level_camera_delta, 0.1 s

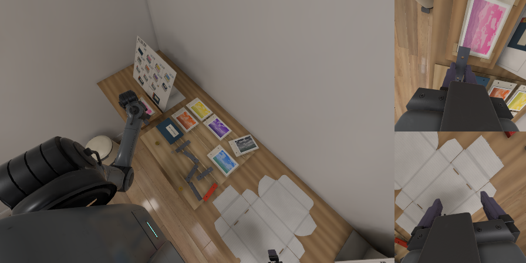R 310 736 -257, 33 94 4, 15 -2 -99, 94. L -330 764 431, -6 99 9, 72 -2 69, 23. Base. Head 47 66. Camera 867, 0 91 41, 100 0 0

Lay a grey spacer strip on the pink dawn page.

R500500501 L489490530503543507491 B500500500 E500500
